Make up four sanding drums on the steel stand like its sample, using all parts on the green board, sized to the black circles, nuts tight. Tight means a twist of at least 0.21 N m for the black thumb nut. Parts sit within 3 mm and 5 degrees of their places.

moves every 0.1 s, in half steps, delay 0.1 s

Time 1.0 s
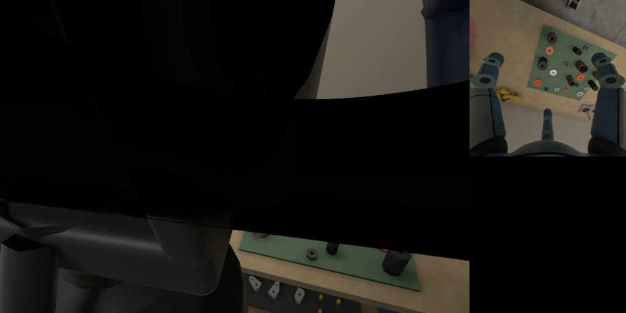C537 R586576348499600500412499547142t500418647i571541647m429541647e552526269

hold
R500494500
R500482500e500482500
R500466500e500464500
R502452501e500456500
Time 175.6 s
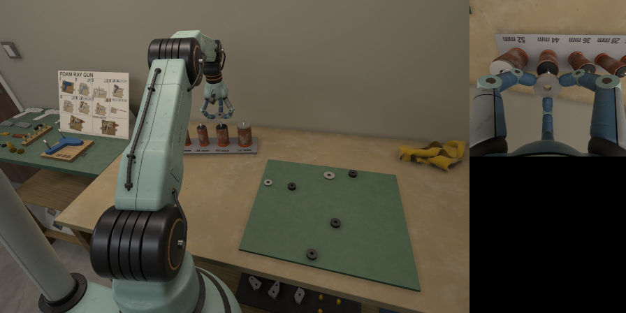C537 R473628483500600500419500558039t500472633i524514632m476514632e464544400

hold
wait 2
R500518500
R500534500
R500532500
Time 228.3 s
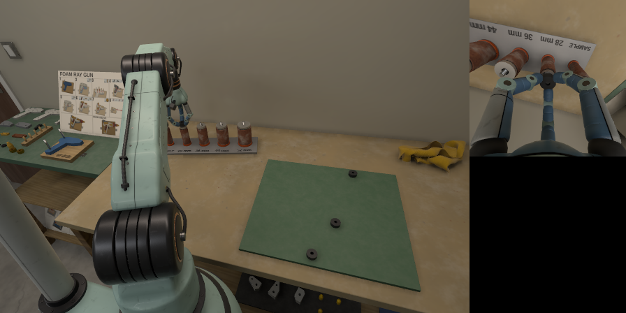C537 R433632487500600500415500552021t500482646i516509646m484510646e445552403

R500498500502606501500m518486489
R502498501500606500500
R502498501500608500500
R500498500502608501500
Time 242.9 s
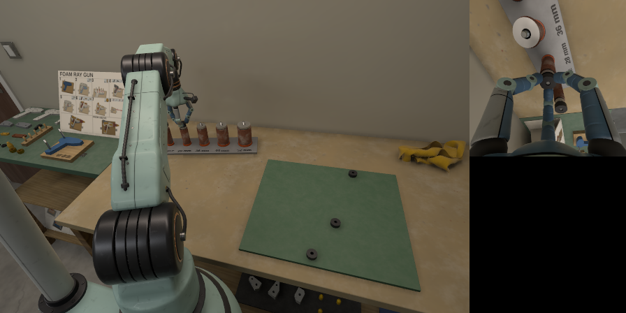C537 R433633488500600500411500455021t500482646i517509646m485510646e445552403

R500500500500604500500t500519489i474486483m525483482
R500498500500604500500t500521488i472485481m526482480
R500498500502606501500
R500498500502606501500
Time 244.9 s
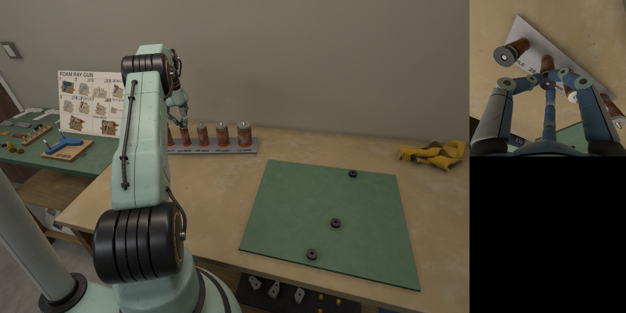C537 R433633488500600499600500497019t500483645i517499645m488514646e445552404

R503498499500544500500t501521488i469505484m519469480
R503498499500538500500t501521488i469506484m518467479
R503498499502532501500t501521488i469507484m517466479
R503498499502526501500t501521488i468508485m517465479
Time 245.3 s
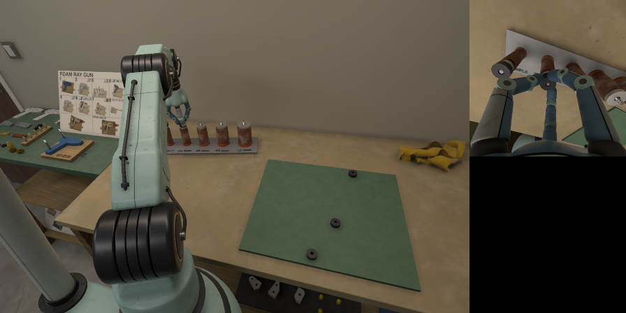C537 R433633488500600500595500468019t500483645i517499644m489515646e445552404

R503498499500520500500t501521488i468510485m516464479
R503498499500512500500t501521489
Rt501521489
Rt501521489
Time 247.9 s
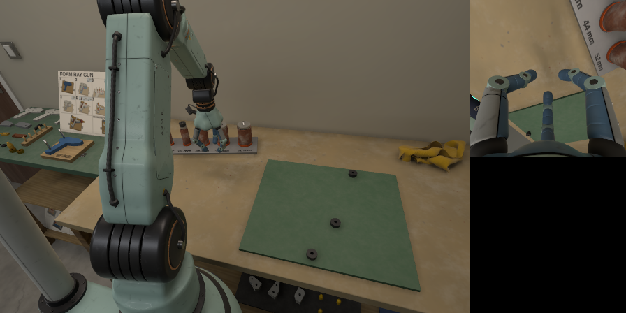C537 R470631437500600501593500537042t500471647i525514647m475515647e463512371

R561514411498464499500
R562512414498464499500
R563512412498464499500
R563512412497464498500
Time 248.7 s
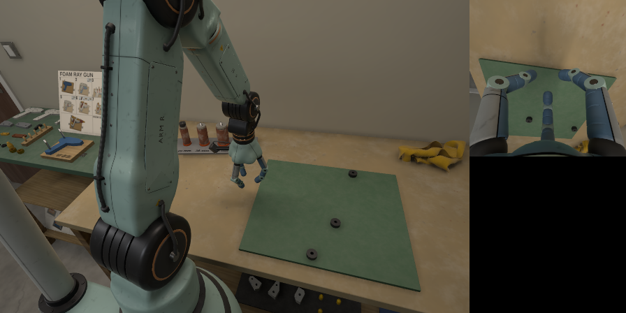C537 R498637399499600501560500580042t500471647i525514647m475515647e472504354

R563512412498464499500
R563512412498464499500
R563514412497464498500
R563514412497464498500
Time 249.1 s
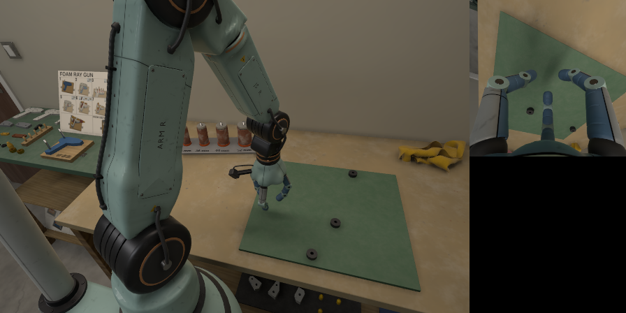C537 R512640380499600501536499593042t500471647i525514647m475515647e478503348

R563514412498464499500
R563512412498466499500
R558512421498468499500
R551510432498472499500
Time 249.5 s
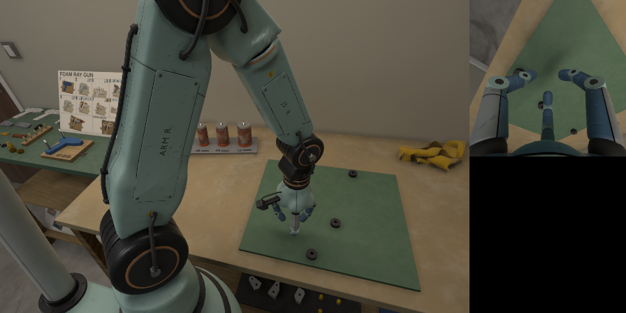C537 R526643360499600501510499599042t500471647i525514647m475515647e487504343

R537508450497480498500
R524504468498488496500
R513502487499494497500
hold
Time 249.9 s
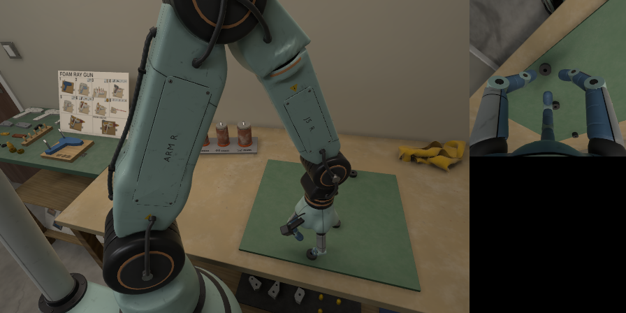C537 R535644349500600500494500600042t500471647i525514647m475515647e492506339

hold
hold
hold
hold
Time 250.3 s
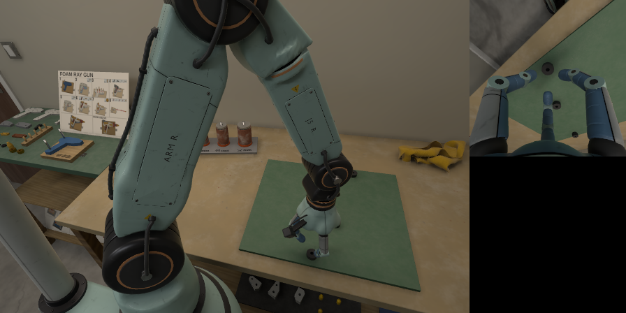C537 R535644349500600500493500600042t500471647i525514647m475515647e493506339

hold
R500518500
R500536500
R500544500
R500544500
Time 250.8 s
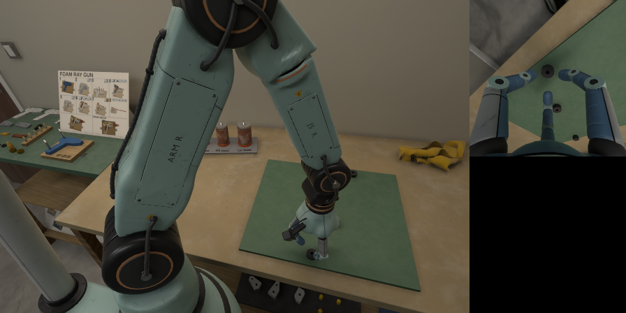C537 R535648349500600500493500600042t500471647i525514647m475515647e496508341

R500534500
R500520500
R500512500500500500500
R500510500
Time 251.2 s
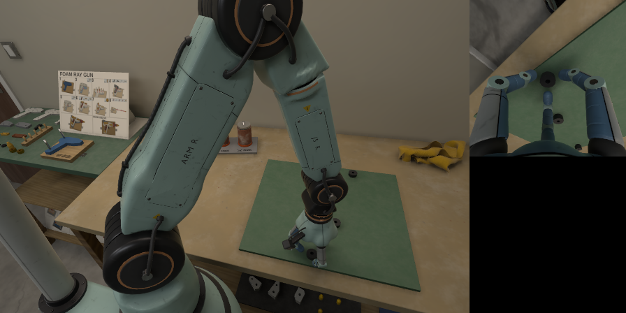C537 R535656349500600500493500600042t500471647i525514647m475515647e502512343

R500506500
hold
hold
R500500500t500505500i496498500m505497500
hold
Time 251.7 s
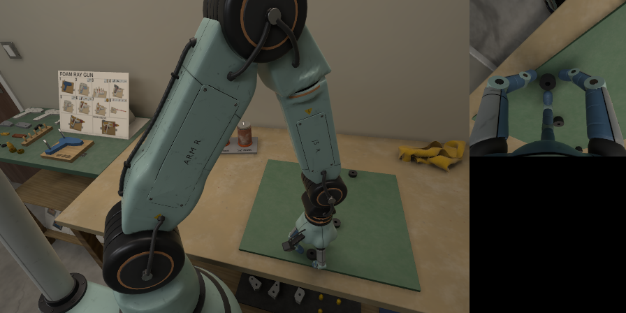C537 R535657349500600500493500600042t500471647i525514647m475515647e503513343

Rt500505500i496498500m505497500
Rt500505500i496498500m505497500
Rt500505500i496498500m505497500
Rt500505500i496498500m505497500
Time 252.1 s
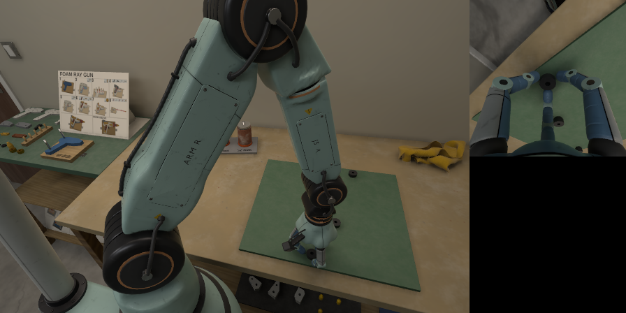C537 R535657349500600500493500600031t500477646i521512647m480512647e504513343

Rt500505500i496497500m505497500
Rt500501500i499499500m502499499
Rt500506497i491495496m509494495
Rt500512494i484491491m517490490
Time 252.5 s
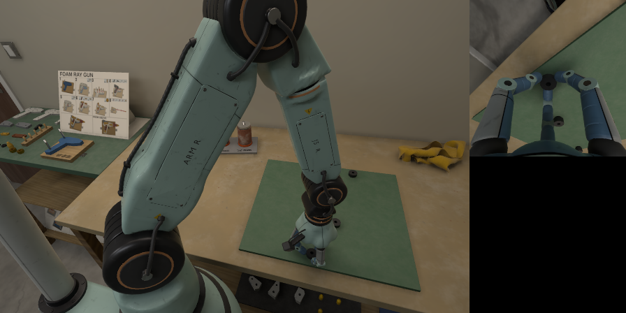C537 R535657349500600500493500600024t500480647i519511647m483510648e503513343

Rt500516492i479488488m521488487
Ri480489488
R500498500i481490489
R500494500
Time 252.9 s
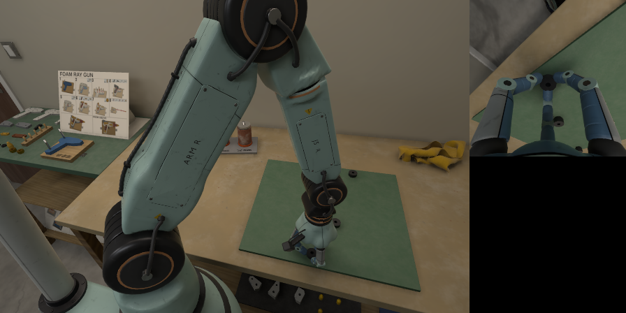C537 R535657349500600500493500600021t500482646i517509646m484509646e504513343

R500488500
R500480500
R495470509500494500500
R484460526500484500500
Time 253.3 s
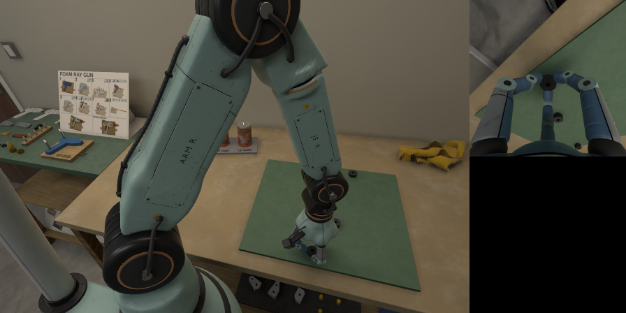C537 R535654349500600500493500600021t500482646i517509646m484509646e501512342

R470460549500470500500
R457468574500456500500
R449478588499448502500
R445482593499446502500
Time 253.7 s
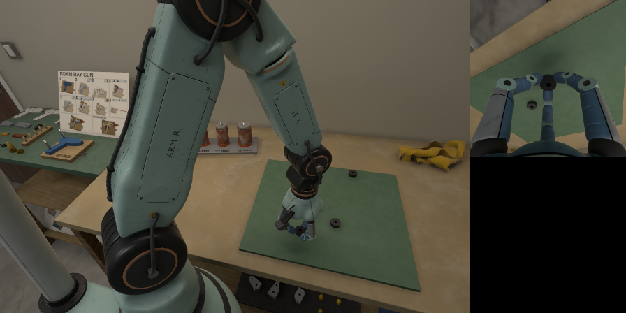C537 R527646361501600500467500594021t500482646i517509646m484509646e491507344

R447484594502446501500
R446484596502444501500
R447484594502444501500i481492490m520488488
R445484593502444501500
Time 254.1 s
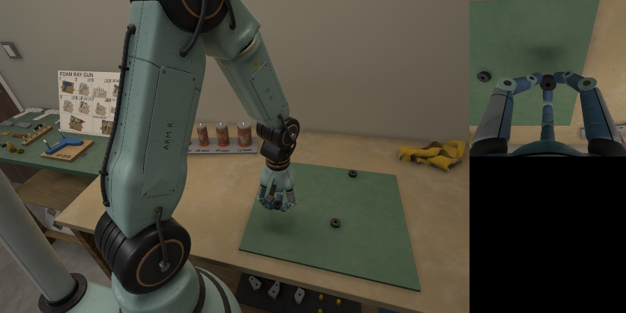C537 R515642382501600499431501573021t500482646i517509646m484509646e482505351

R445484593502444501500
R445484593501444503500
R446484596501444503500
R446484596502444501500
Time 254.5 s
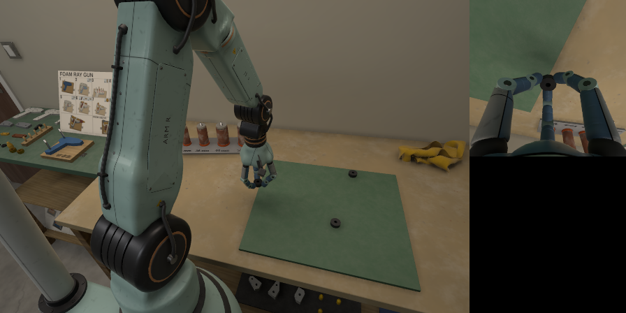C537 R503638402500600499407501537021t500482646i516510646m484509647e475506357

R445484593502444501500
R445484593502444501500
R446484596501444503500
R447484594501444503500
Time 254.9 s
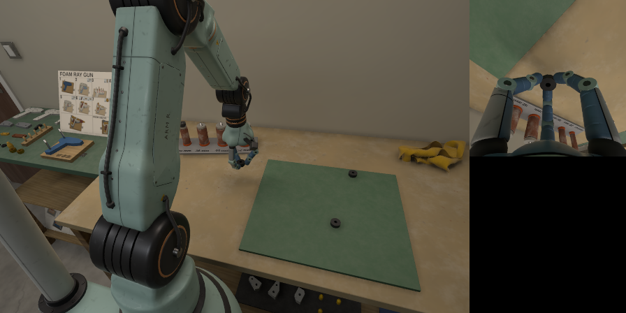C537 R491635422501600500400501495021t500482646i516510646m484509647e471509364

R445484593502444501500
R446484592502446501500
R446484592500446500500
R447484594500444500500
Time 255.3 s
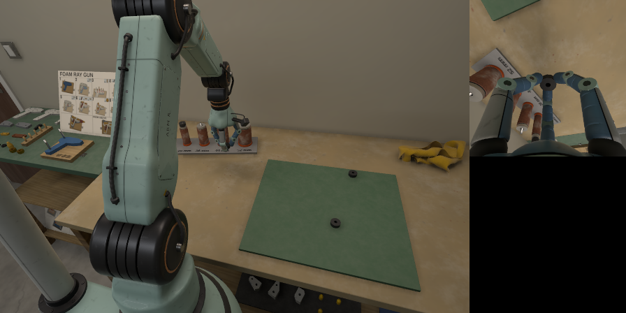C537 R478631443500600499411500454021t500482646i516510646m484509647e467514374

R447484594502444501500
R445484593502444501500
R445484593502446501500
R446484592502446501500
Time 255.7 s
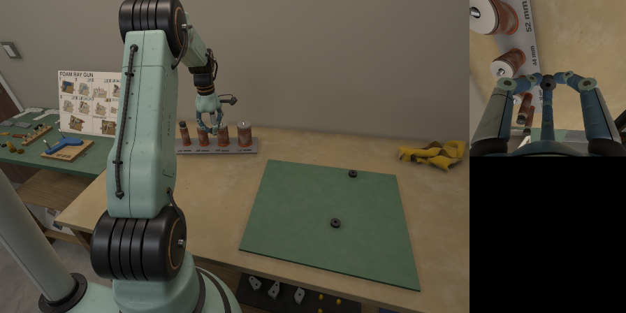C537 R466627463500600499438499421021t500482646i516510646m484509647e462524385

R450486586502448501500
R455488578502454501500
R464490562502464501500
R476492544503474499500
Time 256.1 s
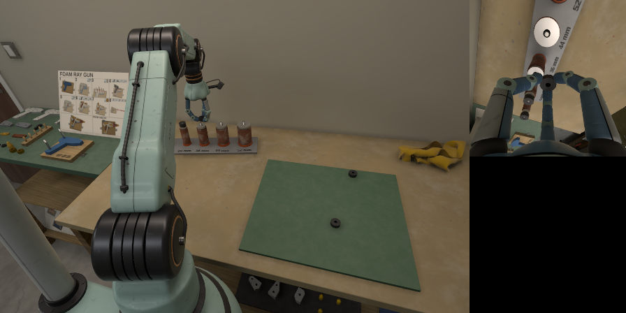C537 R455624481500600499472499404021t500482646i516510646m484509647e456537396

R485494524503484499500
R495498509
hold
R502500501
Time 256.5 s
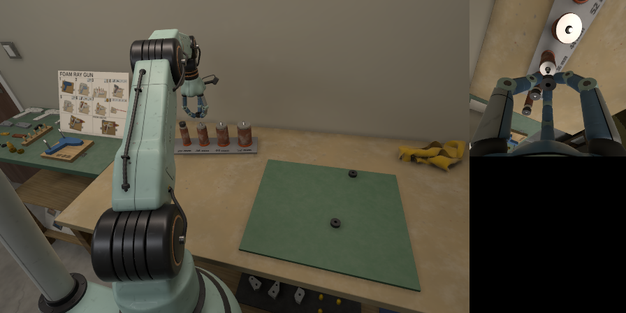C537 R452624486500600500482500402021t500482646i516510646m484509647e454544400

hold
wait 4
R500516500
R502530501
R502528501i482490490m521489487
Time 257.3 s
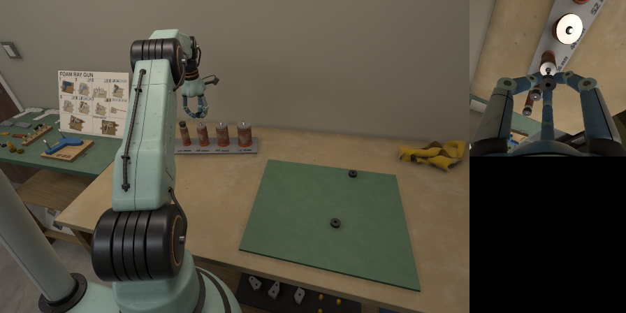C537 R452625486500600501481501402021t500482646i516510646m484509647e454544400

R501518503
R500514500
R500512500
R500508500
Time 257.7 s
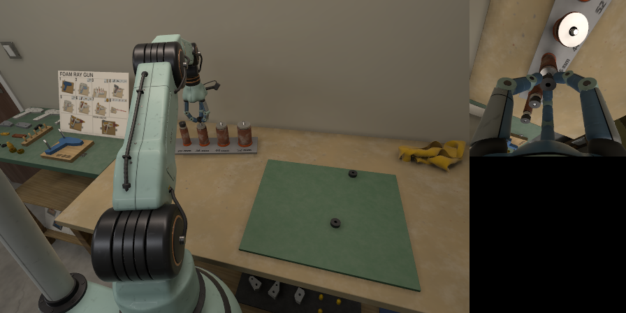C537 R453630486500600500481500402021t500482646i517509646m484509646e454546401

R500508500
hold
hold
R500498500
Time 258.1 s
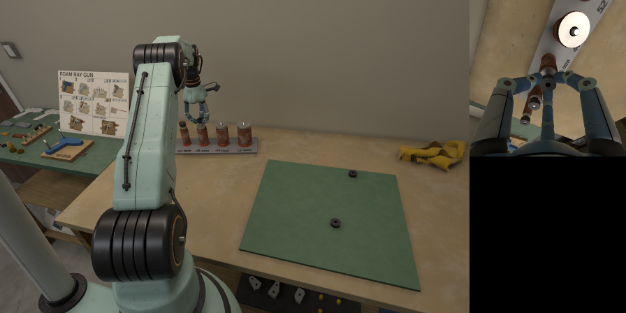C537 R453631486500600501481501402021t500482646i517509646m485509646e454546401

R500488500
R500474500t499515492i481492490m520489488
R498466499
R498472499
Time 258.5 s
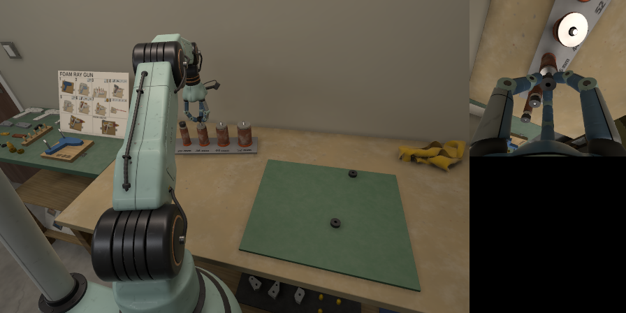C537 R453628486500600501481501402021t500482646i517509646m485509646e454545401

R500482500
hold
hold
R500500500
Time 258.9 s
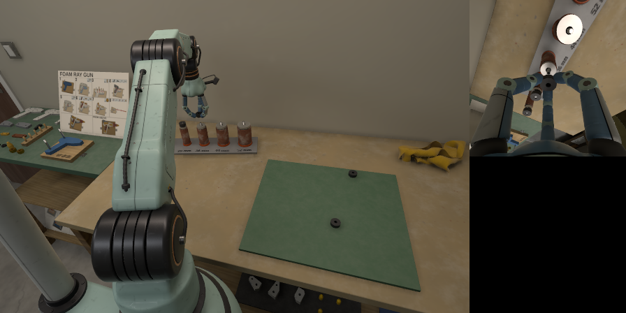C537 R452624486500600501481501402021t500482646i517510646m484509646e454544400

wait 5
R500514500
R500528500
R500528500
R499520502
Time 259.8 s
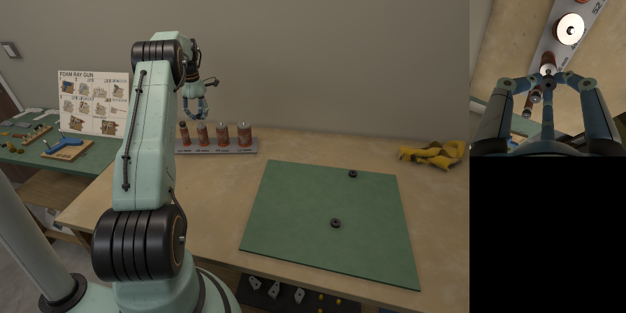C537 R452627486500600500481500402021t500482646i517510646m484509646e454545401

R500516500
R500512500
R500508500
R500506500
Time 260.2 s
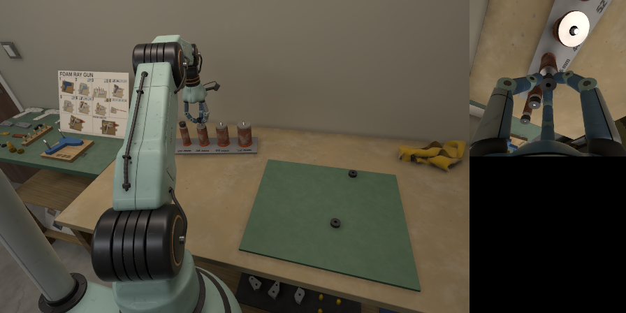C537 R452630486500600500481500402021t500482646i517510646m484509646e454546401

R500506500
hold
hold
hold
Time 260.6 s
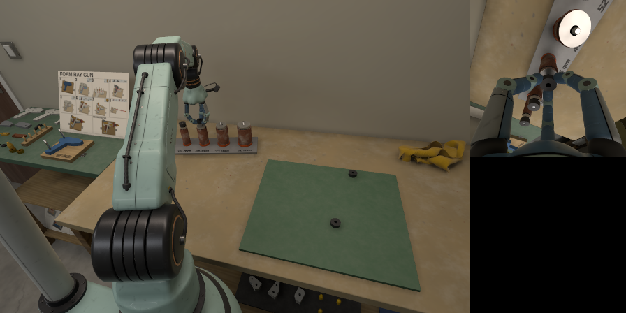C537 R452631486500600500481500402021t500483645i517510646m484509646e454547402

R502502501
R502506501
R500508500500502500500
R500508500500506500500
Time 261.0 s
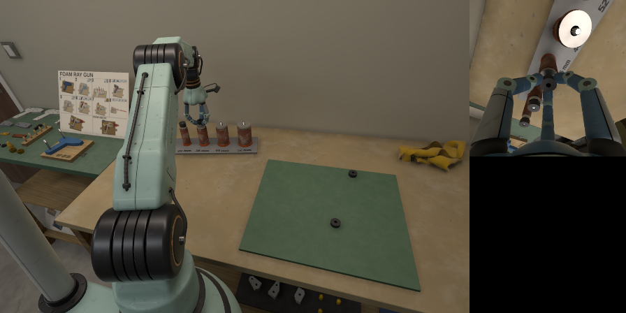C537 R452632486500600500481500402021t500483645i516510646m484510646e454547402

R500504500500518500500
R500502500500536500500
R500502500500566500500
R500502500500592500500
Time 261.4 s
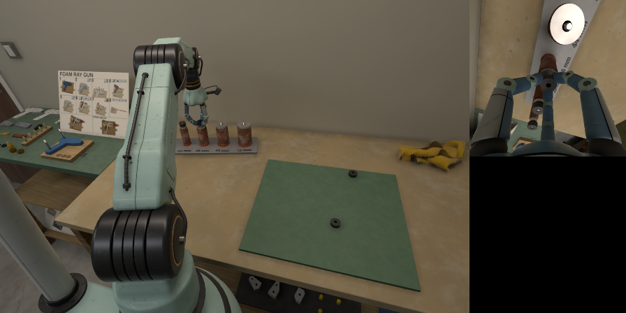C537 R452633486500600500460500408021t500483645i517510646m484510646e454547402

R500502500500604500500
R500502500500608500500
R499502502502606501500t499514493i480492490m520487488
R499502502502606501500
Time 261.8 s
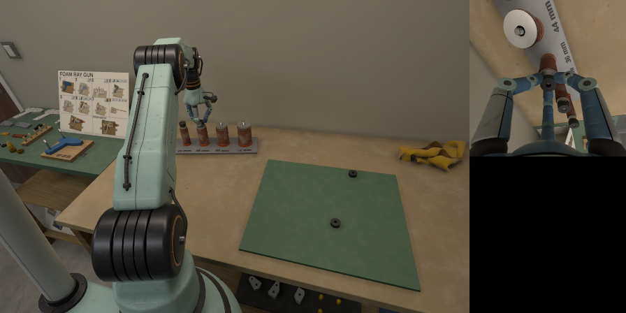C537 R452633486500600500407500463021t500483645i517510646m485510646e454547402

R499502502500608500500
R499502502500606500500
R499502502502606501500
R499500502502606501500
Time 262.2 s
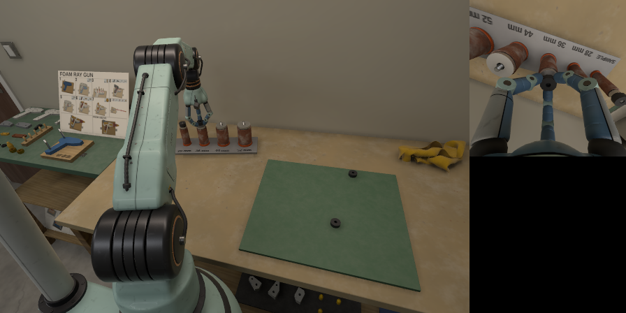C537 R452633485500600500409500542021t500482645i517510646m484509646e454547402

R498500503502608501500
R500502504502606501500
R500500504502608501500
R501500503500608500500
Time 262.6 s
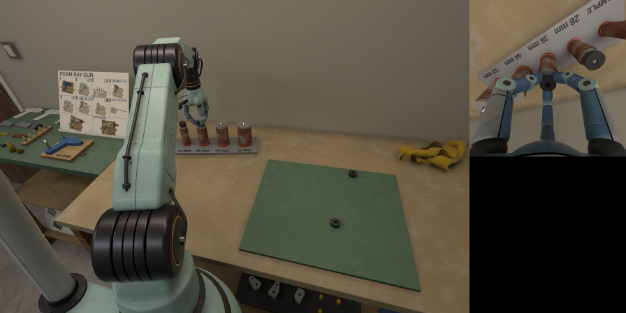C537 R452633485500600500469500595021t500482646i517509646m484509646e454547402

R501502503500606500500
R501500503502608501500
R501500503502608501500
R501500503502608501500
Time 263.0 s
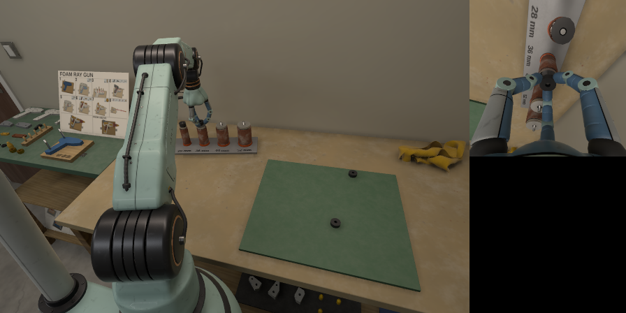C537 R452633485500600500548500588021t500482646i516509646m484509646e454547402

R501500503502608501500
R501500503502608501500
R501500503500606500500
R501500503500606500500
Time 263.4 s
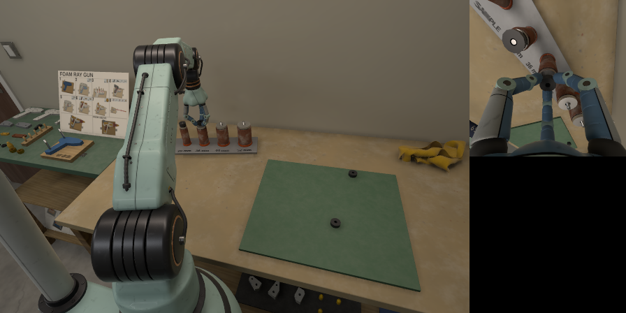C537 R452633485500600500597500525021t500482646i516509646m484508646e454547402

R501500503502608501500
R502500501503608499500
R502500501501606498500
R501500503500608500500
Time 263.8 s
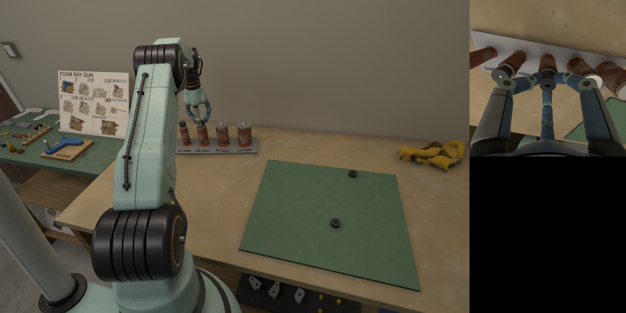C537 R452633486500600500585500447021t500482646i516510646m484508646e454547402

R502500501502608501500
R502500501502600501500
R502500501500562500500
R500500500500522500500
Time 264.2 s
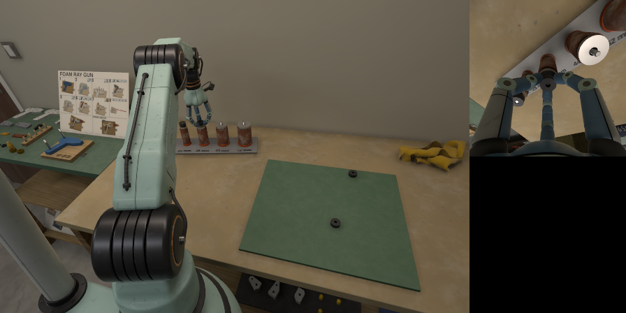C537 R452633486500600500526500403021t500482646i516510646m483509646e454547402

Rt499514493i482491490m522489487
hold
Rt499511495i486493493m517492491
R500496500500498500500t500504499i495498498m506497498
R500494500500494500500t500499500i501501500m499500500
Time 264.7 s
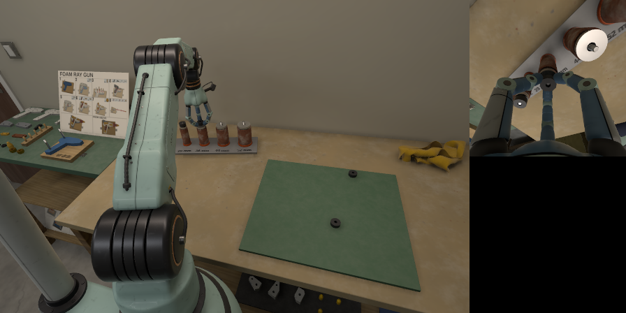C537 R452633486500600500522500402021t500482646i516510646m484509646e454547402

R500494500500488500500t500497500i502502500m497501500
R500496500500478500500t500495499i504502499m496502499
R500498500500444500500t500493500i506503500m494504499
R500500500500410500500m495504500
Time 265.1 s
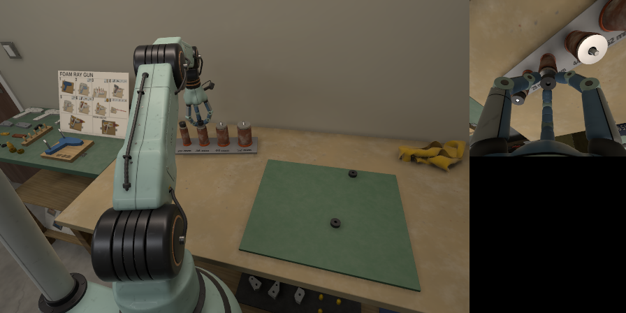C537 R452632486500600500537500407029t500478646i519512646m480510646e454547402

R500500500501396498500i503501501
R500500500501392498500m499501500
R500500500498390499500
R500500500498392499500
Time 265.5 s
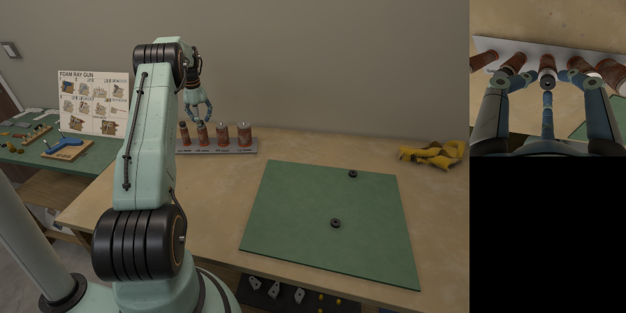C537 R452632486500600500592500461038t500473646i523514647m476514646e454546401

R500500500500392500500
R500500500500392500500
R500500500498390499500
R500500500498390499500
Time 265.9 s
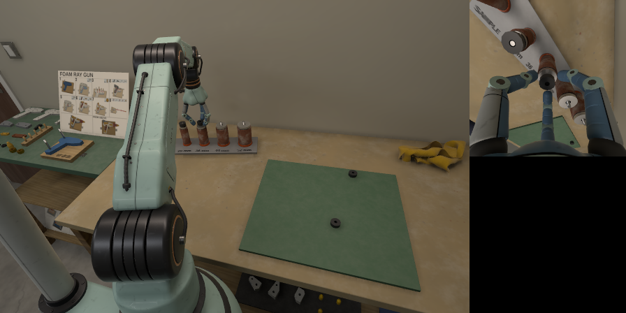C537 R452632486500600500591500541038t500473646i523514647m476514646e454547401

R500500500500392500500
R501500498500390500500
R500500500498390499500
R500500500498390499500
